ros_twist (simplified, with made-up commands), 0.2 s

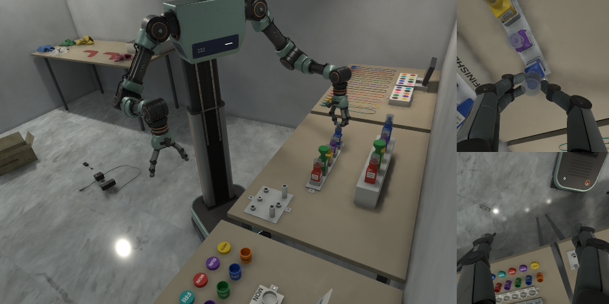R 410 -386 222, 0 0 -100, -21 98 0, 126, tips 0 -75 146, 12 74 147, -12 74 147. L 458 447 143, 10 -1 -100, -100 2 -10, 20, tips 0 18 144, 12 -19 146, -12 -19 146. Base. Camera 1404 -583 897, -76 35 -55, 47 88 -9

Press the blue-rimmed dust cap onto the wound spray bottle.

right_twist: {linear: {x: 0.000, y: 0.000, z: 0.000}, angular: {x: 0.00, y: 0.00, z: 0.00}}
right_gripper: {position: 0.126}
right_thumb: {thumb_x: 0.000, thumb_y: 0.000, thumb_z: 0.000}
right_index: {index_x: 0.000, index_y: 0.000, index_z: 0.000}
right_middle: {middle_x: 0.000, middle_y: 0.000, middle_z: 0.000}
left_twist: {linear: {x: 0.000, y: 0.000, z: 0.000}, angular: {x: 0.00, y: 0.00, z: 0.00}}
left_gripper: {position: 0.005}
left_thumb: {thumb_x: 0.000, thumb_y: 0.000, thumb_z: 0.000}
left_index: {index_x: 0.000, index_y: 0.000, index_z: 0.000}
left_middle: {middle_x: 0.000, middle_y: 0.000, middle_z: 0.000}
cmd_vel: {linear: {x: 0.000, y: 0.000}, angular: {z: 0.00}}
